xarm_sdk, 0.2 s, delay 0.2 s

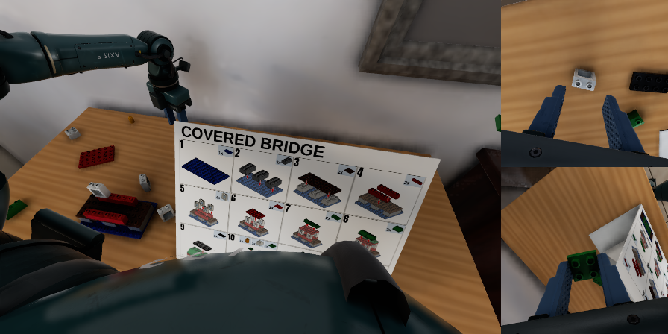R 440 -205 332, 1 1 -100, -99 16 -1, 31. L 503 416 89, -1 0 -100, -26 -97 0, 44. Base. Head 22 50. Camera 101 28 514, 59 24 -77, 37 -93 0
right.set_servo_cartesian([440.1, -204.6, 332.0, -179.7, 0.4, -99.3])
right.set_gripper_position(237)
left.set_servo_cartesian([502.9, 415.6, 89.0, 179.9, 0.4, -15.0])
left.set_gripper_position(337)
base.move(0.0, 0.0, 0.0)
head.move(21.8, 50.3)

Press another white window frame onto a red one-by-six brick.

right.set_servo_cartesian([439.7, -204.6, 332.4, -179.7, 0.4, -99.3])
right.set_gripper_position(0)
left.set_servo_cartesian([502.9, 416.6, 77.3, 180.2, 0.0, -15.8])
base.move(-0.1, -0.1, 0.0)
head.move(21.7, 50.3)
